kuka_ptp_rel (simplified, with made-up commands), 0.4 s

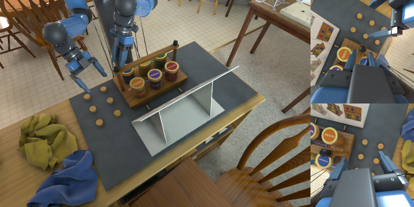R joints 28 -10 124 24 -95 -47, 428 -301 183, 45 21 -87, 43 -91 0, 94. L joints -44 16 103 12 -97 -26, 416 -176 225, 12 -40 -91, -96 -28 0, 35. Torso joints 777. Base. Camera 974 -312 723, -48 26 -84, 53 85 -4

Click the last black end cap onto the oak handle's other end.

R: PTP_REL {A1 0.11, A2 0.01, A3 -0.04, A4 0.07, A5 -0.01, A6 -0.09}
L: PTP_REL {A1 6.06, A2 -11.03, A3 15.04, A4 -0.51, A5 -2.86, A6 2.76}
L: GRIP(94.0)
